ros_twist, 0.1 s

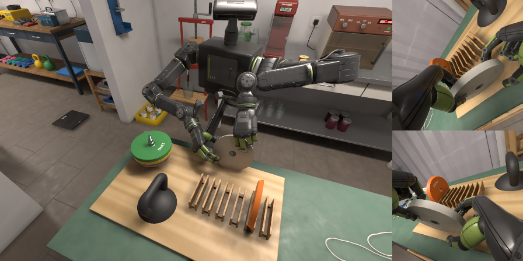R 475 196 68, -17 88 -45, 97 22 7, 54, tips 15 12 124, 24 82 126, 6 81 125, -10 40 66, -21 39 59. L 448 281 126, -5 31 -95, -99 -17 -1, 8, tips 16 -33 125, 23 -57 126, 5 -55 124, -10 -43 56, -22 -42 51. Base. Camera 941 396 637, -62 -41 -67, -54 84 -1

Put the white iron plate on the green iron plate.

right_twist: {linear: {x: -0.003, y: 0.030, z: -0.015}, angular: {x: 0.00, y: 0.00, z: 0.00}}
right_gripper: {position: 0.054}
right_thumb: {thumb_x: 0.000, thumb_y: 0.000, thumb_z: 0.000}
right_index: {index_x: 0.000, index_y: 0.000, index_z: 0.000}
right_middle: {middle_x: 0.000, middle_y: 0.000, middle_z: 0.000}
right_ring: {ring_x: 0.000, ring_y: 0.000, ring_z: 0.000}
right_little: {little_x: 0.000, little_y: 0.000, little_z: 0.000}
left_twist: {linear: {x: 0.000, y: 0.000, z: 0.000}, angular: {x: 0.00, y: 0.00, z: 0.00}}
left_gripper: {position: 0.000}
left_thumb: {thumb_x: 0.000, thumb_y: 0.000, thumb_z: 0.000}
left_index: {index_x: 0.000, index_y: 0.000, index_z: 0.000}
left_middle: {middle_x: 0.000, middle_y: 0.000, middle_z: 0.000}
left_ring: {ring_x: 0.000, ring_y: 0.000, ring_z: 0.000}
left_little: {little_x: 0.000, little_y: 0.000, little_z: 0.000}
cmd_vel: {linear: {x: 0.000, y: 0.000}, angular: {z: 0.00}}
